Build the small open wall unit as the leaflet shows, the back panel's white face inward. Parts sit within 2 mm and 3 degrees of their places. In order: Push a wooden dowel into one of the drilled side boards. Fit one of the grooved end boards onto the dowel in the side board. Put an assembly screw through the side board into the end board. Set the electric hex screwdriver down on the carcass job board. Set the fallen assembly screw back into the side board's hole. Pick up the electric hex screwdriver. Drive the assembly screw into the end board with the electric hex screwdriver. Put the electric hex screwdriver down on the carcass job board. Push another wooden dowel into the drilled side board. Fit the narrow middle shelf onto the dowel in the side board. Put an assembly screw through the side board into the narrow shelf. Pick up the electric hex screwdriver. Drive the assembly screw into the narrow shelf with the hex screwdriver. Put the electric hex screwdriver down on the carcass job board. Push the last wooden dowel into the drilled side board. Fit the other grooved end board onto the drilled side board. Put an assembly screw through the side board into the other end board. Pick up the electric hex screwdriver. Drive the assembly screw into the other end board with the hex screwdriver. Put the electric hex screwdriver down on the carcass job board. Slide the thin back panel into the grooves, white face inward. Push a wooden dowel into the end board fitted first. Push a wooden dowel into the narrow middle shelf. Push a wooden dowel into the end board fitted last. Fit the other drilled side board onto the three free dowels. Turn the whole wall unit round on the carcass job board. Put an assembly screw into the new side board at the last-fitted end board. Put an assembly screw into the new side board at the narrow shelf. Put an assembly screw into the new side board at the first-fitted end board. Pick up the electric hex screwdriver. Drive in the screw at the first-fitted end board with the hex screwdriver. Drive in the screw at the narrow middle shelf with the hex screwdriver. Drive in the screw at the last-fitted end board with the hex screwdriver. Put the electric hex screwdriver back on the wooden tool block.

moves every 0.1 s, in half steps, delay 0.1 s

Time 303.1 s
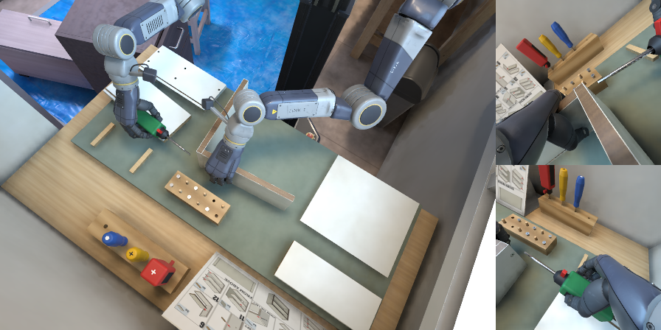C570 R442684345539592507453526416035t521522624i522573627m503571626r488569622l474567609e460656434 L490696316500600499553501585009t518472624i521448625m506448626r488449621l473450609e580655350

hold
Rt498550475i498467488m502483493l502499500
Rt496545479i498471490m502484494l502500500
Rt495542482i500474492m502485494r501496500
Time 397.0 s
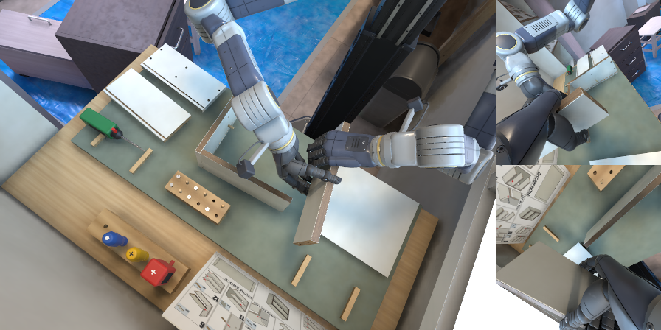C570 R546647292587521456481598508096t515486622i521605624m504604625r487605621l472600604e485624386 L553652311490600502593510466025t515473624i521433625m504433625r487434622l473432609e639653312

Lt500497500i500504500m500504500r500505500l500505500
Lt500496500i500504500m500504500r500505500l500505500
Lt500496500i500505500m500504500r500505500l500505500
Lt500496500i500505500m500504500r501500500l500505500
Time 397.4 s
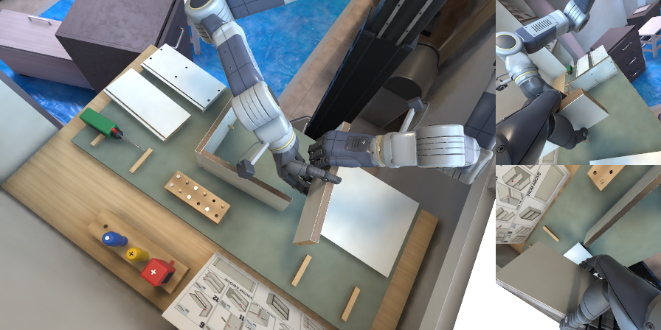C570 R546647292587521456481598508096t515486622i521605624m504604625r487605621l472600604e485624386 L553652311490600502593510466016t515470624i521438625m504439625r487440622l472438609e639653312

Lt500501500i500505500m500504500l500505500
Lt500499500i500501500m500499500r500502499l500501500
Lt502480494i500508497m500503498l501502499
Lt505463483i499517492m500508496r500505498l501503499
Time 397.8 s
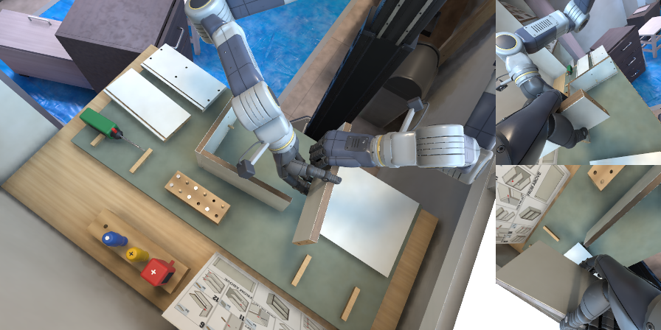C570 R546647292587521456481598508096t514487622i521605624m504604625r487605621l472600604e485625386 L553652311490600502593510466014t515470625i521441626m504440625r488441622l472441610e639653312

Lt507454473i499524488m501513494r501507498
Lt506457474i499525487r501507497
Lt506457474i500527487m501514494
Ll501504499
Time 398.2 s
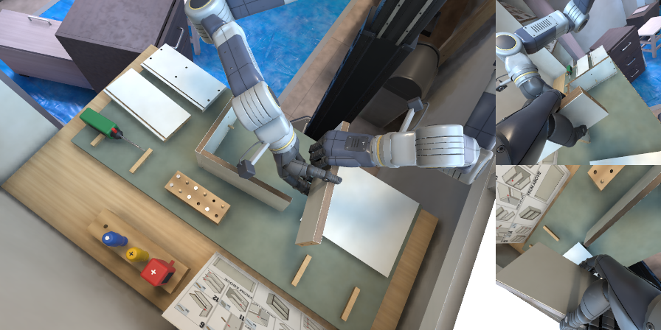C570 R547647292588521456481598508096t515487622i521605624m504604625r487605621l472600604e485625385 L553652311490600502593510465009t516465624i520441625m505441625r488441621l472442609e638653312

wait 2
Rt500511503i500492503m500495501r501497501
Rt501500500i500501500m500500501r500500501
Rt500499500i500501499m500502500r500502500l500502499
Rt500498500i500502499m500502499r500502499l500503498
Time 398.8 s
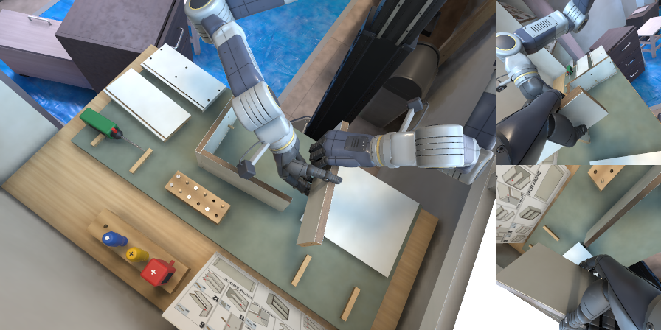C570 R547647292588521456481598508096t515486622i521607624m504606626r487606622l472600604e485625385 L553652311491600502593510465009t516465624i520441625m505441625r488442621l472443609e638653312

Rt500497499i500504497m500503498r500503498l500505498
Rt500494497i500515492m500507495r500507496l500510494 Lt503457475i500528486r500502499
Rt500492495i500511493r500508496l500510493 L501496503
Rt500496497i500506496l500506495
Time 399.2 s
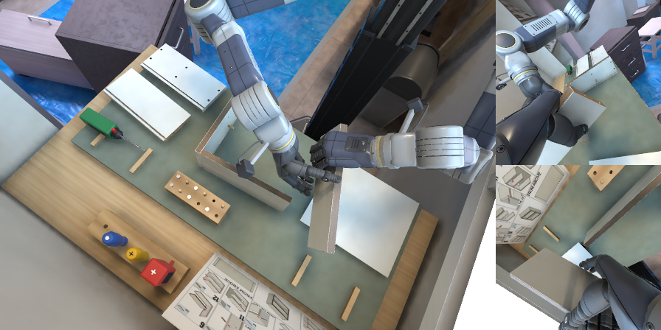C570 R546647292587521456481598508096t515478619i520614620m503613621r487613618l472610598e485624386 L553653311491600503593510466009t519466624i521441626m505443625r488445620l473446608e639653313

Rt500500499r500502499l500502499 Lt501457474r500501500
Rl499502499
Rt500501499
hold
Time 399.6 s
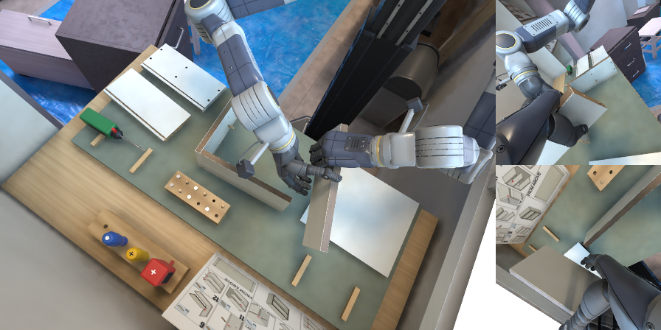C570 R546647292587521456481598508096t515479618i521614619m503614620r487615617l472612597e485624386 L553653311491600503593510466009t518466624i521441626m505442625r488444620l473446608e639653313

hold
Rl500501499
hold
Lt500457474
hold
R495496506
R482494513
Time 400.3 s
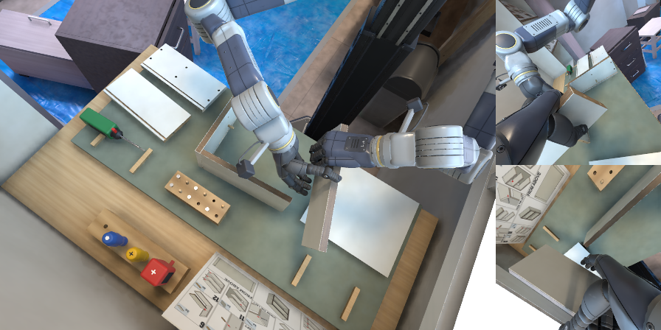C570 R546647292588521456481598508096t515480618i521614619m503614620r487615617l472611598e485624386 L553653311491600503593510466009t517466624i521441625m505442625r488444620l473446608e639653313

R464490522
R447486531
R441484535
R443484531e491486534
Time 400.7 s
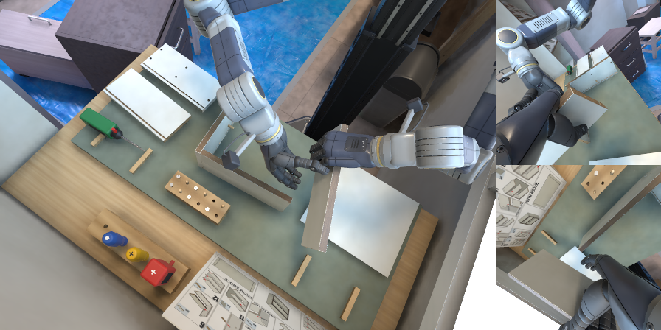C570 R536644297587521456481598508096t515480618i521614619m503614620r487615617l472611598e484624394 L553653311491600503593510466009t517466624i521441625m505442625r488444620l473446608e639653313

R459486522e494490524
R485494512e498498508
hold
Lt499457475m499513493r501502500
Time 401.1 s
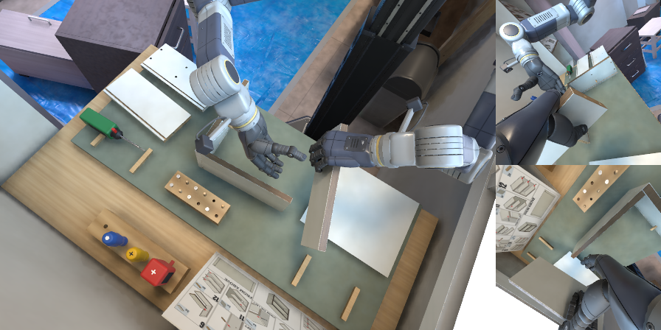C570 R529642301587521456481598508096t515480618i521614619m503614620r487615617l472611598e483623397 L553653311491600503593510466009t517466624i521441625m505442625r488444620l473446608e639653313

hold
hold
Ri501500500
Rt514509504i501505498m501503500
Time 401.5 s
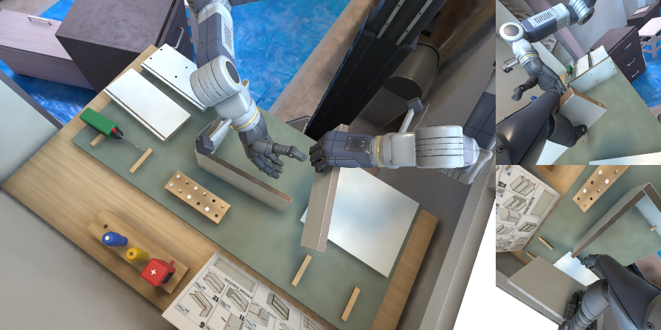C570 R529643301587521456481598508096t515480618i521614619m503614620r487615617l472611598e483623397 L553653311491600503593510466009t516466624i521441625m503442625r488443621l473445608e638653312

Rt547538502i503515491m501510498r499506498l499503498
Rt561570486i504520487m500526491r498516493l495506494
Rt541592464i504521483m500531486r497519490l492506494
Rt494589455i503512489m500523486r496518488l491506493
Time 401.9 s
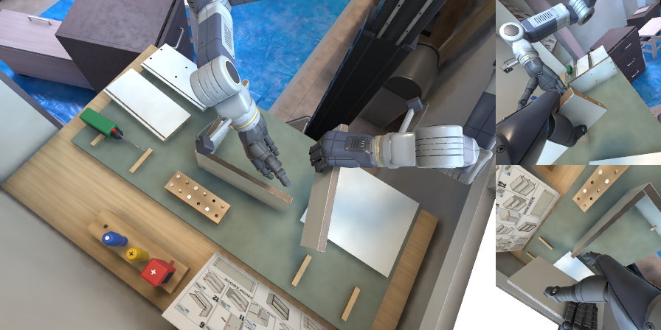C570 R529643301588521456481598509076t581547605i525635606m504641612r485631610l467616593e483623397 L553653311491600503593510466009t516466624i521441625m503442625r488443621l473445608e638653312

Rt478555470r497514488l493505495
Rt484519490i501503496m500505495r498507493l496504495
Rt495500502i497493507m500496505r500501498
Rt496486510i491463525m499459522r501476516l500492506
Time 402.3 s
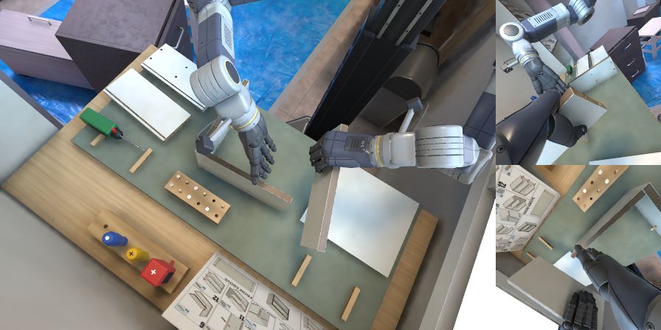C570 R529643301587521456481598508032t562599577i526640601m504651604r482643600l461621588e483623397 L553653311491600503593510466009t516466624i521441625m503442625r488443621l473445608e638653312

Rt487474513i491430528m500411509r504426516l505459516
Rt475462506i496419514m502406470r507404480l514427496 Lt499457475l501501500
R502498501t467459494i499449502m503441452r506429452l516431464
Rt476471493i500478497r504474454l504463459
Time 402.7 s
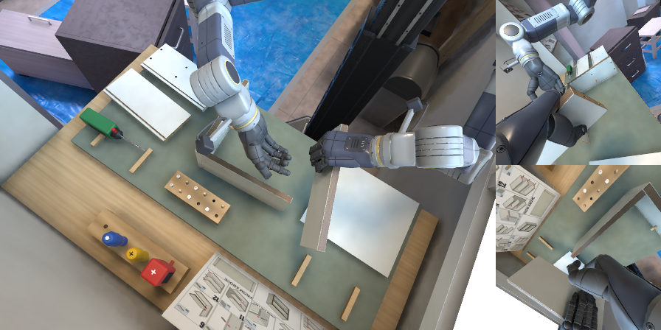C570 R529643301588521456481598508000t536561587i517557627m505547589r489543588l472545587e483623397 L553653311491600503593510466009t516466624i521441625m503442625r488443621l473445609e638653312

Rt488485496r501497479l504492476
Rt494498497i500496499m500499494r500500493l503500494
Rt498498498i500497499l502501496
Ri500497499 B499494497
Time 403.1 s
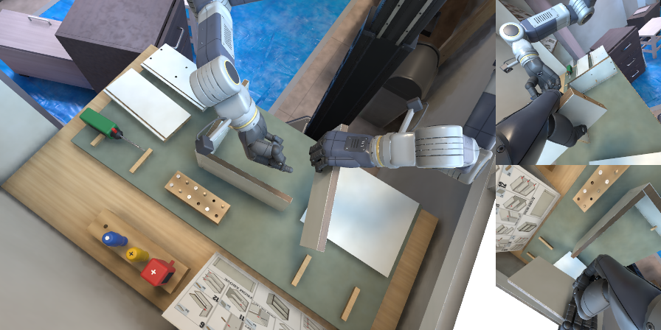C570 R529643301588521456481598508000t522546581i517551625m506543575r490540567l477538562e483623397 L553653311491600503593510466009t516466624i521441625m503442625r488443621l473445609e638653312

Rt499498499i500498499 B498483492
Ri500498499 B496470487
Ri500499500 L491498509498500499500 B494460482
Lt498457475m502514492 B493452478
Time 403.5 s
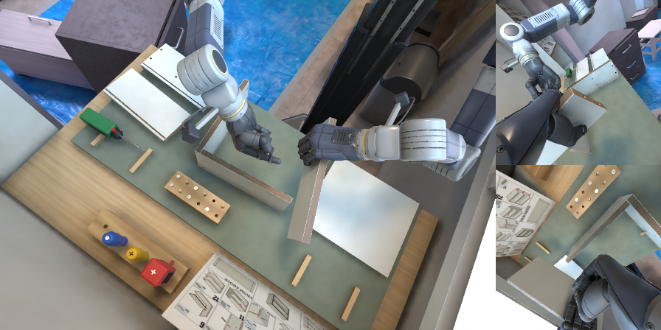C570 R519642307586522454480598509000t521544580i517548624m506543574r490540566l478539560e477623404 L544653317490599504592511463009t516466624i521441625m503442625r488443621l473446609e631653315

Ri500499500 B493447476
Ri500499500 B492445475
B492446475
B492449476
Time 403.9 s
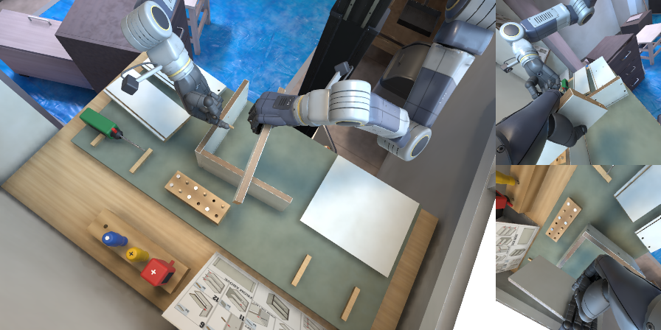C570 R487643331582521447482598511000t521544580i517547624m506543574r490540566l478539560e453623432 L513653339491600504589510455009t516466624i521441625m505442625r488443621l473445609e598653330

B493454479
B495462482
B496472488
Lt498457475m500514492l502503499 B498482492
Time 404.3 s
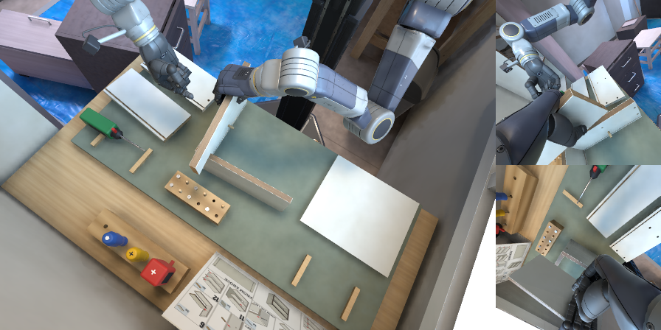C570 R473642345579522443482598512000t521544580i517547624m506543574r490540566l478539560e443623446 L499652351491599505586510451009t516466624i521441625m505442625r488443621l473445609e583653338

hold
hold
hold
hold
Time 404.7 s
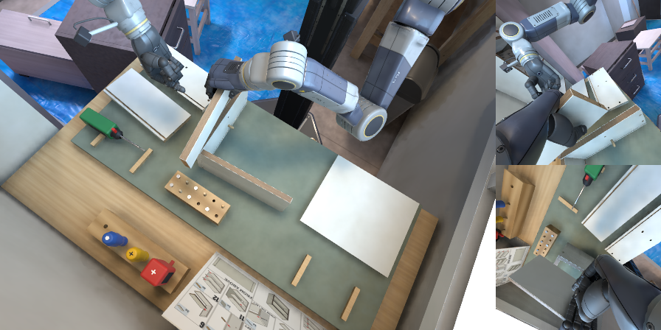C570 R469642347578521442482598512000t521544580i517547624m506543574r490540566l478539560e440623452 L495653354491599505586510450009t516466624i521441625m505442625r488443621l474445609e577652340

hold
hold
hold
hold
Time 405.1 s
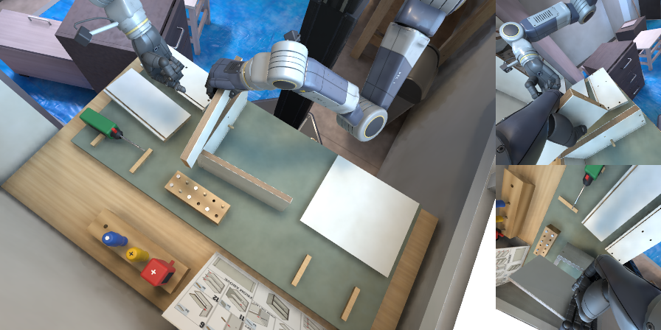C570 R469642348579521442482598512000t521544580i517547624m506543574r490540566l478539560e440623452 L495652354491599505586510450009t516466624i521441625m505442625r488443621l474445609e577652340

hold
R490504511 L501494503500498500500
R478510520 L504488502498494499500
R474524527498498504500 L507486499496484498500
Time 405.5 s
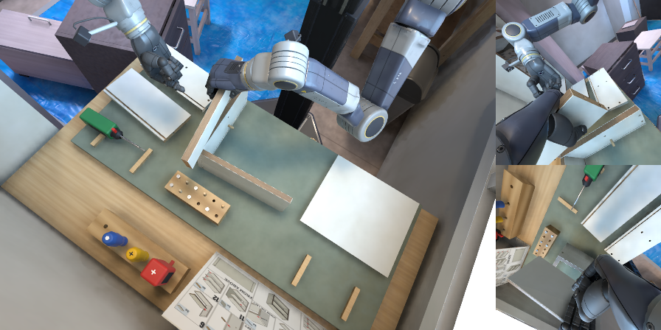C570 R467643349578521442482598512000t521544580i517547624m506543574r490540566l478539560e441624454 L495651354492600505587510452009t516466624i521441625m505442625r488443621l474445609e577652340

R480538530498496508500 L514488496496476498500
R497554528497492514500 L520494492495470497500
R517570523497488519500e512518511 L521502491495466497500
R534578518496488520500e513520509 L521508491495464497500
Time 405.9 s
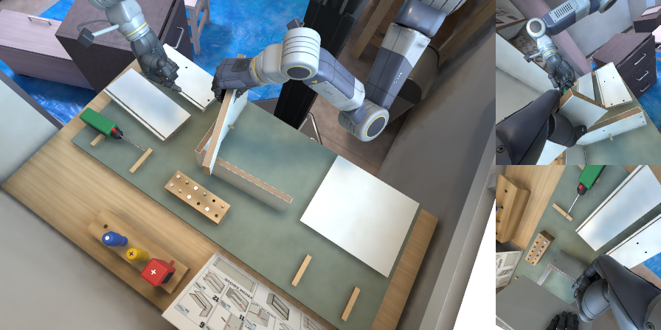C570 R466655355580528446472596508000t521544580i517547624m506543574r490540566l478539560e444628459 L499650351493600501596507472009t516466624i521441625m505442625r488443621l474445609e580654342

R542582515495488522500e514524507 L523508492493464496500
R546584515496488525500 L523506492494464495500
R545584517496486525500 L521506491496464495500
R544582514494486524500 L521508491495464497500
